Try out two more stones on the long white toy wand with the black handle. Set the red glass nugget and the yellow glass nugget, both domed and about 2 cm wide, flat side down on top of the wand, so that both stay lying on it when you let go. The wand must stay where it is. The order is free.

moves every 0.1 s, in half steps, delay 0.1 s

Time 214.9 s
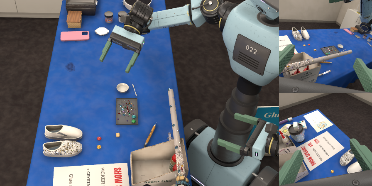C546 R487714488461550422408487538087e509737586 L578723435420524555556494583110e663762437

R465604488520508483500
R469606489520510483486
R472606490522510483500
R472604492522508483486
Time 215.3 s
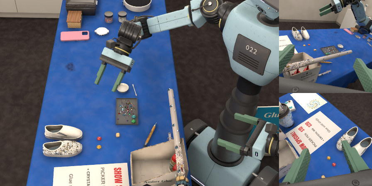C546 R480737485464566434410493542059e510741584 L578723435420524555556494583110e663762437

R473606494522508483500
R477606494522508483489
R480606496521508485500
R482606497519508486500
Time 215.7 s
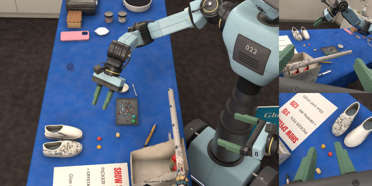C546 R474761483471581449411498546034e512745578 L578723435420524555556494583110e663762437

R485606498515506489500e517528474
R487602498510504493500
R491592499
R494578500
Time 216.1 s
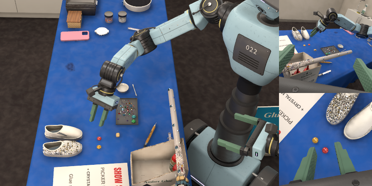C546 R471784482476588458413500550034e515751573 L578723435420524555556494583110e663762437

R497558499
R499542498
R500524500
R501510502
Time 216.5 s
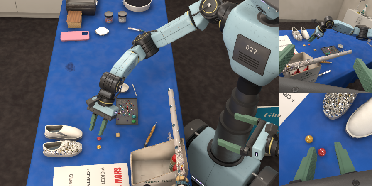C546 R470796482476587458413500550034e518755572 L578723435420524555556494583110e663762437

hold
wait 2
R503502495
R506508492
R509516489
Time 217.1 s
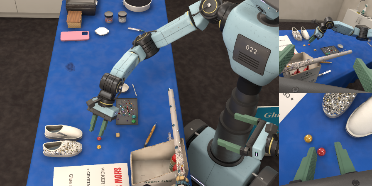C546 R471797482476587458413500550034e518755572 L578723435420524555556494583110e663762437

R512520490
R508522493
R503522497
R501518497
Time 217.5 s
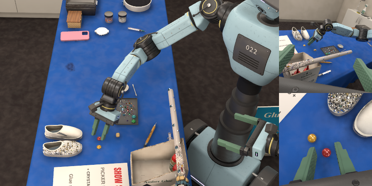C546 R473801480476587458413500550034e520757571 L578723435420524555556494583110e663762437

R502512499
R500506500
R500502500
hold
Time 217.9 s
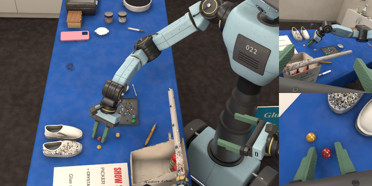C546 R473803480476587458413500550034e520758570 L578723435420524555556494583110e663762437

hold
R500500500500500500489
hold
R499500498
hold
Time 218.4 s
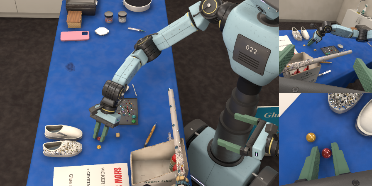C546 R473803479476587458413500550023e520758570 L578723435420524555556494583110e663762437

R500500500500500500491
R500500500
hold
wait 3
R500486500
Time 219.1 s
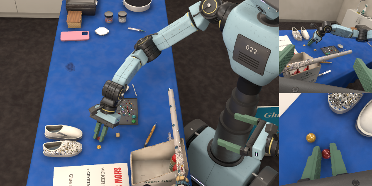C546 R473803479476587458413500550017e520758570 L578723435420524555556494583110e663762437

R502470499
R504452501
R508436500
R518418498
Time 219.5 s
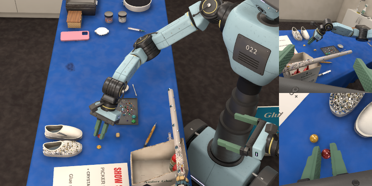C546 R473797479476587458413500550018e519756571 L578723435420524555556494583110e663762437

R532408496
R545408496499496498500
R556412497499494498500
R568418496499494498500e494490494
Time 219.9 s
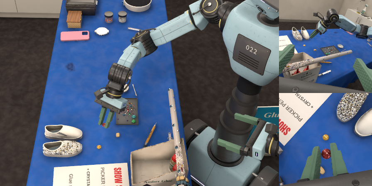C546 R480778479476587457413500549019e516751572 L578723435420524556556494583110e663762437

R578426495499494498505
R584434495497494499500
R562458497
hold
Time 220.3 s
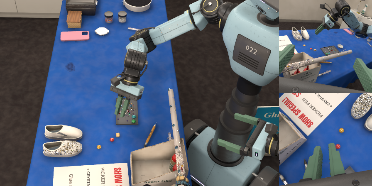C546 R496761479478587455411501545014e514749570 L578723435420524556556494583110e663762437

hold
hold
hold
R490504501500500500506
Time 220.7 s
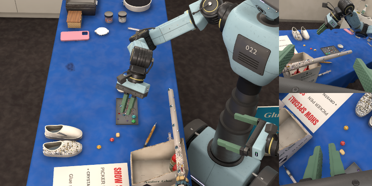C546 R499760478479587455410501545014e514749569 L578723435420524555556494583110e663762437

R475514501500500500517
R467530502500502500500
R465548502500506500503
R465568502502518499500
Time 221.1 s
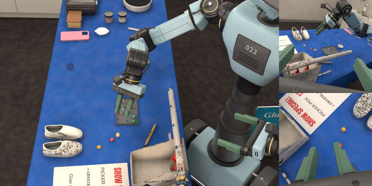C546 R495763479478587455411501545031e514749570 L578723435420524555556494583110e663762437

R466582504503528501500
R472590504503532501500
R478588505502530499500
R486578502500522500500
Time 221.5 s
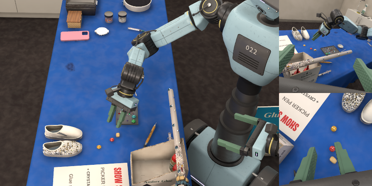C546 R488780479471588462421500561034e518755571 L578723435420524555556494583110e663762437

R494566502500514500500
R497548503500508500500
R500532500
R500518500
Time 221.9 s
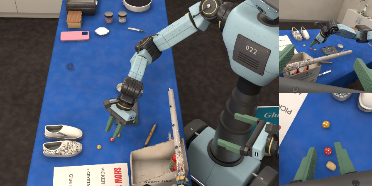C546 R485795480467588466429500570034e521760571 L578723435420524555556494583110e663762437

hold
R500500500
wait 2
R499504498
R499510498
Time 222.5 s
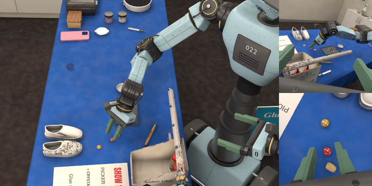C546 R486797480467588466429500570034e522760571 L578723435420524555556494583110e663762437

R497516499
R497520499
R500520500
R500518500
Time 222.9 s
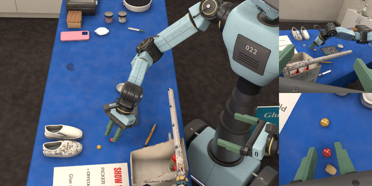C546 R485800479467588466429501570034e523761571 L578723435420524555556494583110e663762437

R500514500
R500508500
R500504500
hold
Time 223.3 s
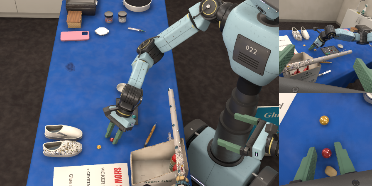C546 R485803479467588466429500570034e523762571 L578723435420524555556494583110e663762437

R500500500
hold
R500500500500500500489
hold
R497500499501500502485
hold
